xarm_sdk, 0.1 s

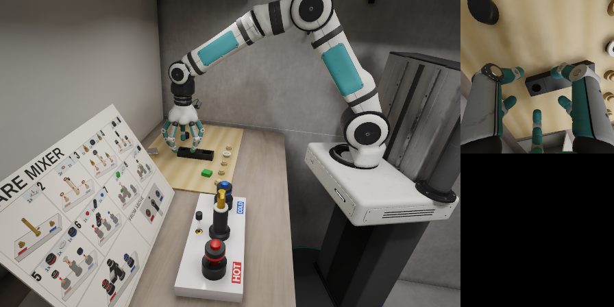R 580 -220 56, 0 0 -100, -3 100 0, 82, tips 0 -49 147, 46 -15 146, 29 40 147, -29 39 146, -46 -15 146. Base. Camera 577 654 501, -17 -86 -48, -99 15 7
arm.set_servo_cartesian([580.4, -219.8, 55.9, 179.8, 0.2, -178.3])
arm.set_gripper_position(441)
arm.move_thumb(0.0, -49.2, 146.7)
arm.move_index(46.4, -14.9, 146.2)
arm.move_middle(28.9, 39.6, 146.6)
arm.move_ring(-28.9, 39.4, 146.1)
arm.move_little(-46.4, -15.3, 146.2)
base.move(0.0, 0.0, 0.0)

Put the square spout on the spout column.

arm.set_servo_cartesian([580.3, -220.1, 50.1, 179.8, 0.2, -178.3])
arm.set_gripper_position(438)
arm.move_thumb(0.0, -48.2, 146.7)
arm.move_index(46.5, -15.6, 146.2)
arm.move_middle(28.4, 39.0, 146.6)
arm.move_ring(-29.1, 39.5, 146.1)
arm.move_little(-46.5, -15.5, 146.2)
base.move(0.0, -0.1, 0.0)
